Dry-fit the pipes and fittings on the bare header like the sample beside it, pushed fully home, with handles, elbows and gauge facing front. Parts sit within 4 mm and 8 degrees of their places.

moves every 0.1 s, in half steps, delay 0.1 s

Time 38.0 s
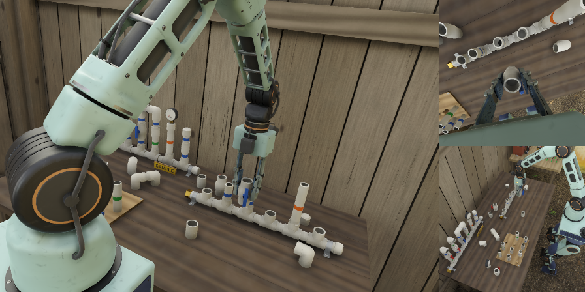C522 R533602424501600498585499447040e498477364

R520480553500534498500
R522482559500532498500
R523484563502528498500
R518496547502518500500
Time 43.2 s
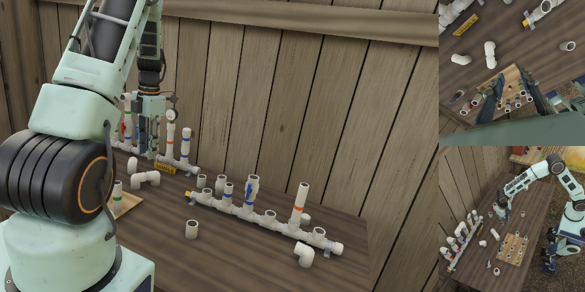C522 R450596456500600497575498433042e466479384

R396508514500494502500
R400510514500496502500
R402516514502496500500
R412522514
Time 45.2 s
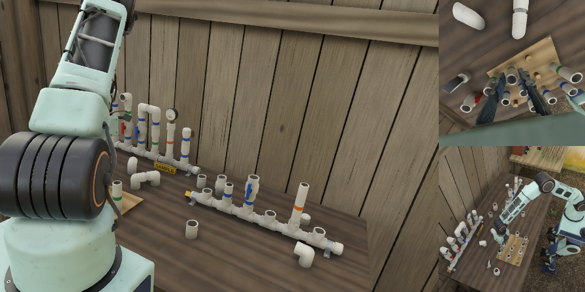C522 R416618460500600498578498438029e448495399

R500492500
R500476500
R504460500
R518454499
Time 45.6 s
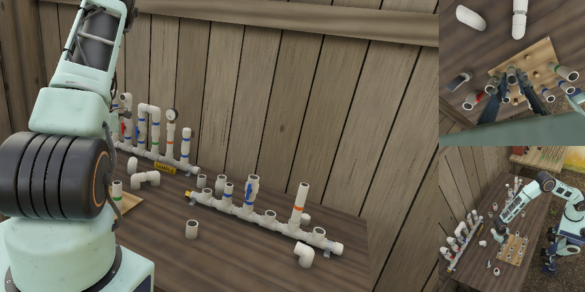C522 R416614460500600498578498437025e448494398

R538460498
R570472497498498500500
R594478496498496500500e557478484
R606482498500494500500
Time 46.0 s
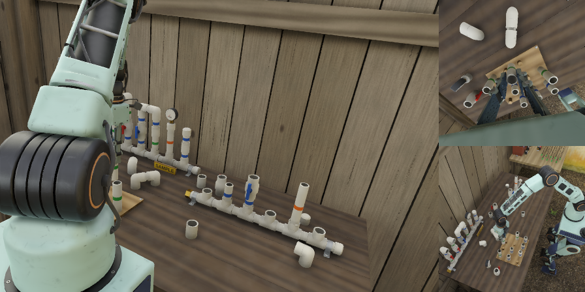C522 R428606459500600498579498438025e454488393

R606484498500494500500
R606486496498496500500
R608486496498496500500
R608486498500496498500
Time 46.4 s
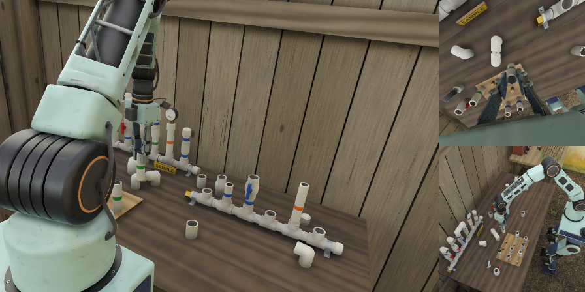C522 R451603459499600497581499442025e466484389

R606486498500494498500
R606486498500494500500
R606486498500496500500
R604486496500496498500
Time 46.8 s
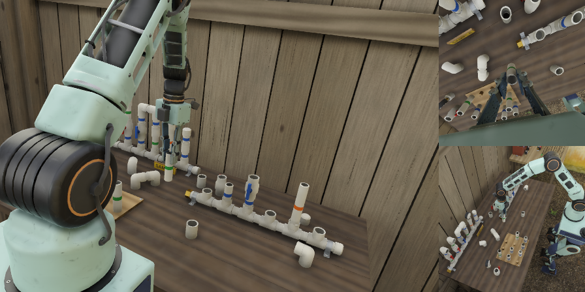C522 R474600458499600498583499445025e476483385

R604486496500496498500
R602490498500496500500
R598494496500496500500
R572506497
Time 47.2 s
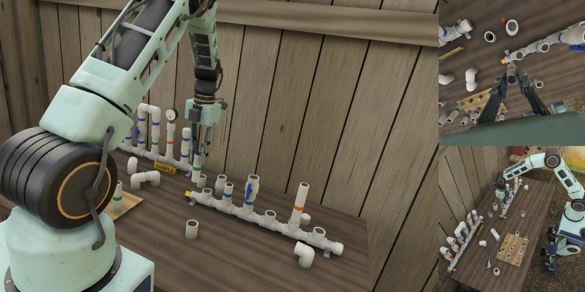C522 R497597457499600497585499448025e486484383

R542516498
R518516499
R506512500500500498500
R500508500e506506502
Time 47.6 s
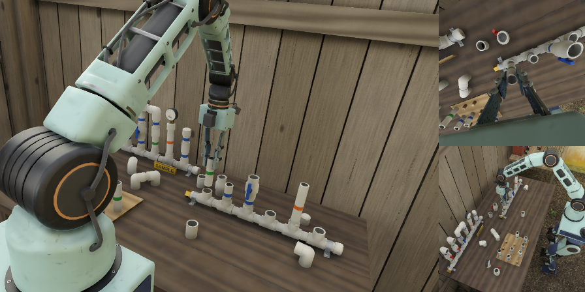C522 R506600457500600498586499448025e490486383

hold
hold
hold
R498512502
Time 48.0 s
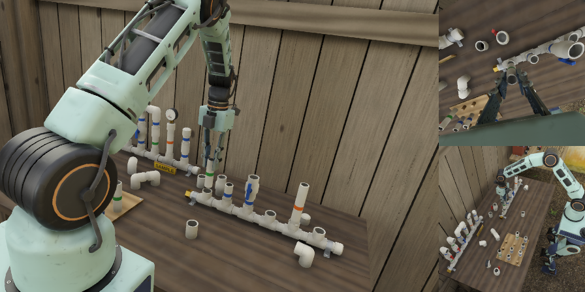C522 R505600457500600497585499448025e491487383

R496526504
R496532502
R498528500
R500528500502500500500
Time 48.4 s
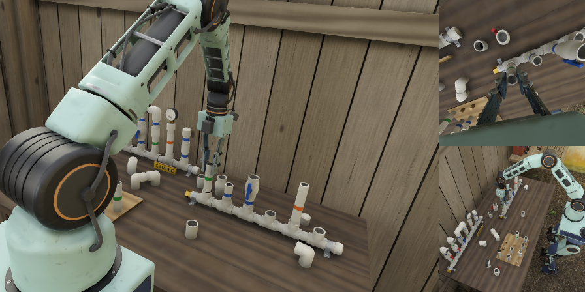C522 R505606457500600497586499448025e492489385

R498528500
R500520502
R500514500
R500508500
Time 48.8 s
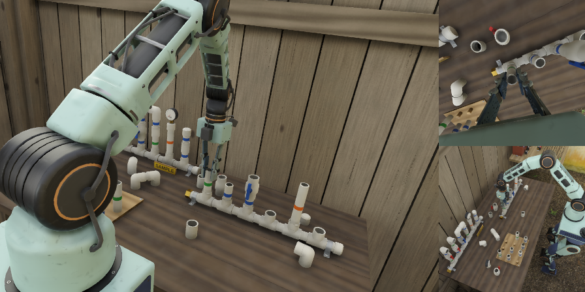C522 R505610457500600498586499448025e492491387

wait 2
R500506500
R500504500500500500516
R500502500
R500500500
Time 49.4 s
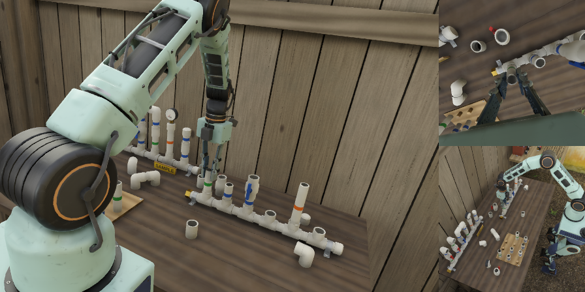C522 R505610457500600498586499448025e492491387

R500496500
R500490500
R500470500
R498450500
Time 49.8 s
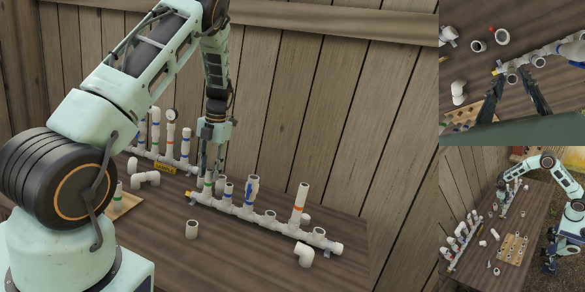C522 R505610457500600498586499448041e492490386

R486440503500498500500
R466444503500496500500
R434462509500492500500
R406484510498486500503
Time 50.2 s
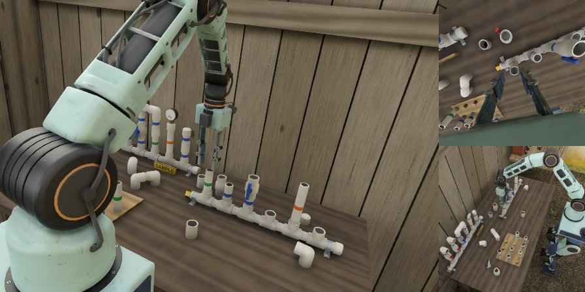C522 R502598458500600498586499449041e489485383

R394500512498478500500
R392506512500474500506
R392508512500474502500
R392508512500472502505
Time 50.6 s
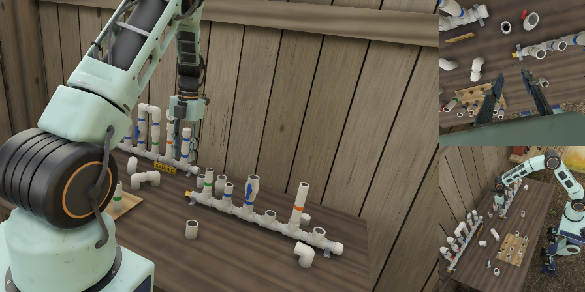C522 R479597460501600498593498463048e480484385

R390508513500470502500e471510521
R388508513500470502505e469514523
R390510513500472502500e463518526
R394510512500472500503e461520526
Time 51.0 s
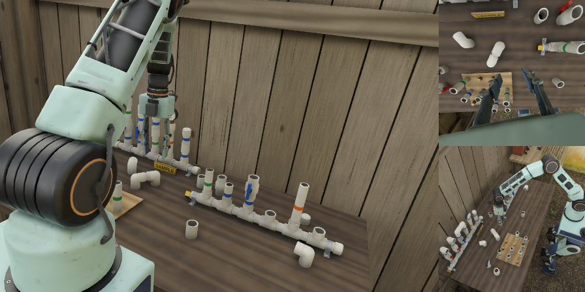C522 R455598463500600498599500484058e473486389

R390508513500472500500
R390508513500472502500
R390508511500472502500
R394508510500472502500
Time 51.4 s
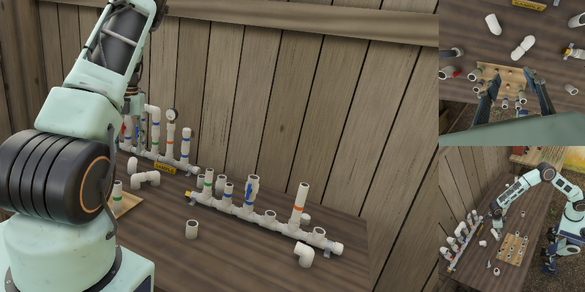C522 R431600466500600497600500506061e463491396

R390508513500472502500
R390508513500472502500
R392508512502472500500
R392508512502472500500
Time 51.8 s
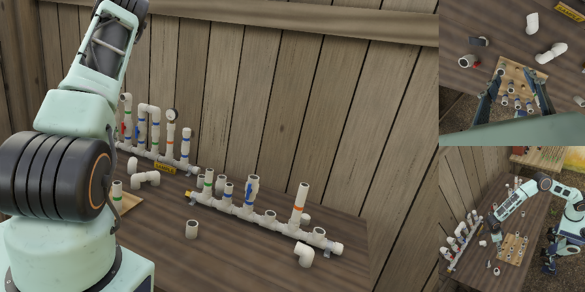C522 R408602468500600497596501527061e451499401

R392508512500472502500
R390512513500474502500
R398524512502480502500
R412534510502484502500
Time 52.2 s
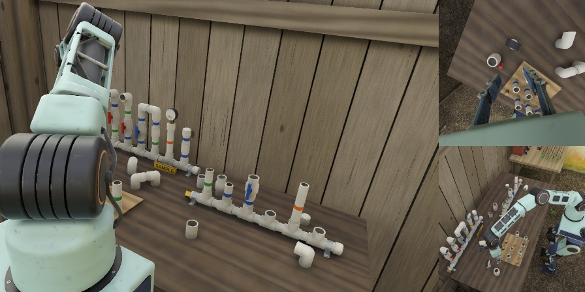C522 R384604471501600497588501547061e435512406

R442540508
R472542505502496500500
R492532502
R498518502
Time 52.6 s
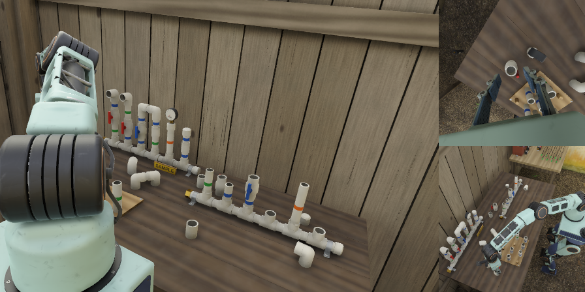C522 R370612473501600497584501554061e423526407

hold
R500502500
hold
hold
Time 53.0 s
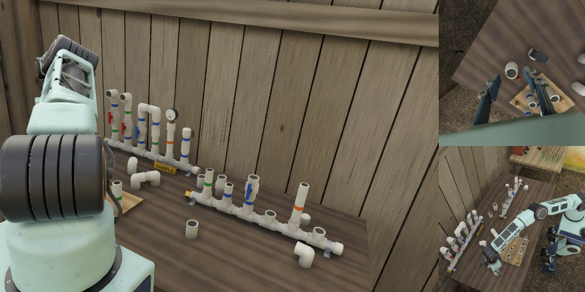C522 R370615473501600498584501554061e423527407

R500520496500502498500
R502544494502504498500
R500566494502502498500
R500572498
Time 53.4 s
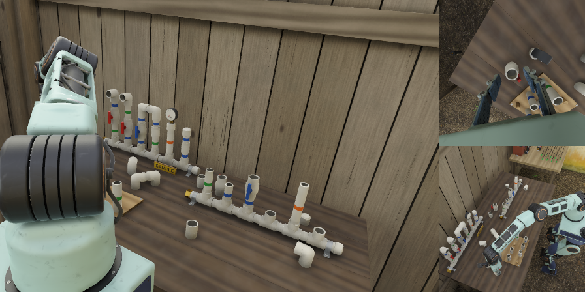C522 R370620472502600498585500553061e423528407

R500558500
R500532502500500500468
hold
R500498498
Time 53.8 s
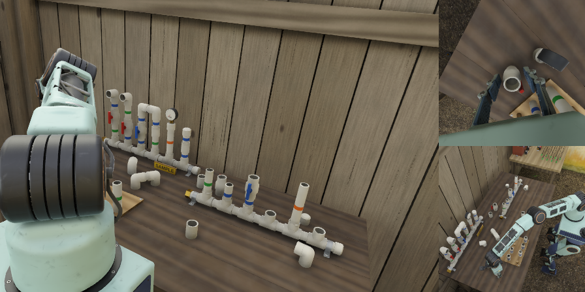C522 R370631472502600499585499553061e422534408

hold
R500492500
R500476500e510490502
R504452500500502500500
